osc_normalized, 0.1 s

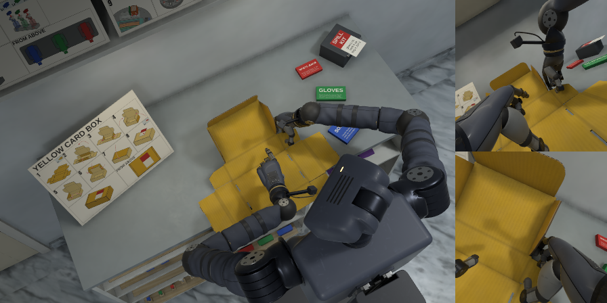R 549 -101 883, -25 28 -93, 97 9 -24, 31, tips 16 15 107, 16 78 108, 6 44 75, -10 40 66, -21 39 60. L 454 -14 920, 49 -19 -85, -86 6 -51, 72, tips 15 12 123, 15 -106 123, 6 -44 75, -10 -40 66, -21 -39 59. Base. Camera -132 301 2530, 40 -11 -91, -45 -89 -9

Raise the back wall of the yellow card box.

[0.000, 0.000, 0.000, 0.000, 0.000, 0.000, 0.36, 0.000, 0.000, 0.000, 0.000, 0.000, 0.000, 0.000, 0.000, 0.000, 0.000, 0.000, 0.000, 0.000, 0.000, 0.000, 0.007, -0.002, 0.007, -0.001, -0.115, -0.003, -0.49, 0.000, 0.000, 0.000, 0.000, 0.000, 0.000, 0.000, 0.000, 0.000, 0.000, 0.000, 0.000, 0.000, 0.000, 0.000, 0.000, 0.000, 0.000]
